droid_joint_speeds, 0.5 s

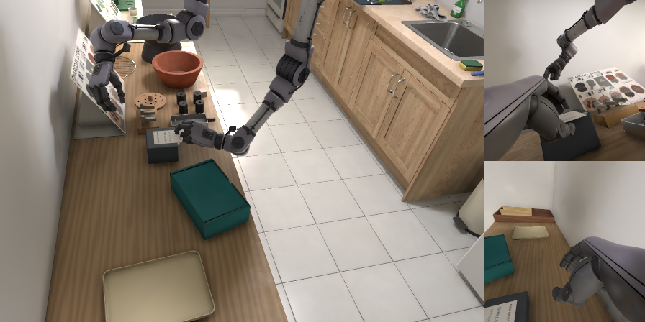R joints 17 -2 87 36 -76 -18, 546 -117 1030, -15 42 -89, 90 44 6, 41, tips 15 19 124, 23 75 125, 5 75 126, -11 40 66, -27 37 59. L joints -1 -1 54 115 -64 -117, 363 -5 885, 33 -78 -53, -52 32 -79, 28, tips 15 -25 124, 22 -68 125, 5 -68 125, -11 -40 67, -27 -38 60. Torso joints 760. Base. Camera 993 897 1748, -54 -51 -67, -73 68 8

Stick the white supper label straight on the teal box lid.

[0.00, 0.00, 0.00, 0.00, 0.00, 0.00, 0.58, 0.000, 0.000, 0.000, 0.000, 0.000, 0.000, 0.000, 0.000, 0.000, 0.000, 0.000, 0.000, 0.000, 0.000, 0.000, 0.00, 0.00, 0.00, 0.00, 0.00, 0.00, 0.80, 0.000, -0.010, 0.000, 0.000, 0.011, 0.000, 0.000, 0.011, 0.000, 0.000, 0.000, 0.000, 0.000, 0.000, 0.000, 0.000, 0.000, 0.000, 0.000]
